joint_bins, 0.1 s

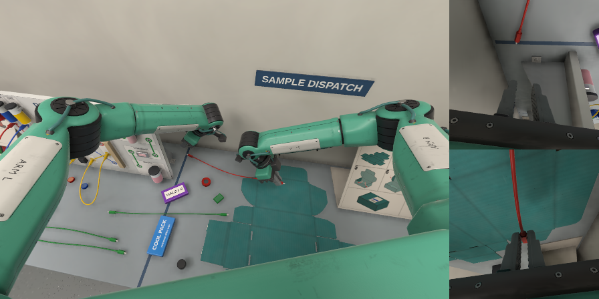R joints 73 35 -109 97 -108 99 3, 486 -274 85, -22 -53 -82, 91 -41 2, 10. L joints 81 1 -115 64 -115 85 -49, 693 49 129, 28 49 -83, -86 51 1, 22. Torso joints 773. Base. Camera 132 -15 758, 62 -10 -78, -17 -99 0

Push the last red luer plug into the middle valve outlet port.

128 128 128 128 128 128 128 1 123 126 125 123 125 123 127 52 128 128 128 128
